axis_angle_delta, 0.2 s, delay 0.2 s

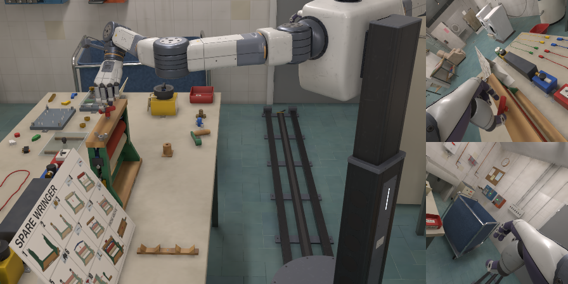R 574 -440 333, 49 -4 -87, 87 -8 50, 52, tips 15 13 124, 24 80 125, 7 80 125, -10 40 66, -22 39 59. L 503 584 299, 0 0 -100, 58 -82 0, 20, tips 15 -22 125, 15 -71 125, 6 -43 75, -10 -40 66, -22 -39 60. Base. Camera -774 1296 882, 66 -60 -45, -68 -74 -2

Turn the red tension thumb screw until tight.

right position: 0.0 0.0 0.0; thumb: 0.0 0.0 0.0; index: 0.0 0.1 0.0; middle: 0.0 0.0 0.0; ring: 0.0 0.0 0.0; little: 0.0 0.0 0.0
left position: 0.0 0.0 -1.0; rotation: 0.00 0.01 -1.00 30.5; gripper: 2.0; thumb: 0.0 0.0 0.0; index: 0.0 0.0 0.0; middle: 0.0 0.0 0.0; little: 0.1 0.0 0.0
base: 0.0 0.0 0.0
